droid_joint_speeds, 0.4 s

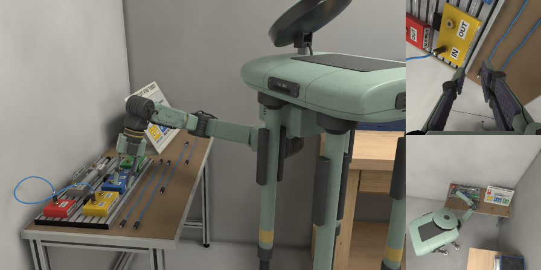R joints -20 86 -65 107 -96 97 132, 377 517 929, -5 33 -94, -15 -94 -32, 28. Torso joints 599. Base. Camera -723 735 1462, 86 -40 -33, -43 -90 -2

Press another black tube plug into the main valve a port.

[-0.19, -0.06, -0.02, -0.23, 0.21, 0.00, 0.58, 0.77, -0.005, 0.000, 0.000, 0.000]
